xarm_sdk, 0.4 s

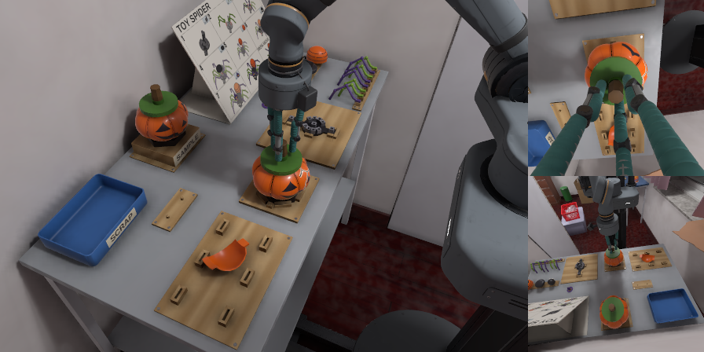R 504 -50 143, 0 0 -100, -80 -59 0, 33. Base. Camera 257 576 757, 29 -63 -72, -91 -42 0
arm.set_servo_cartesian([503.7, -50.4, 143.5, -179.8, -0.1, -53.6])
arm.set_gripper_position(217)
base.move(0.0, 0.0, 0.0)

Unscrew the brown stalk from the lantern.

arm.set_servo_cartesian([503.7, -50.7, 143.6, -179.9, -0.3, -104.8])
base.move(-0.2, 0.0, 0.0)
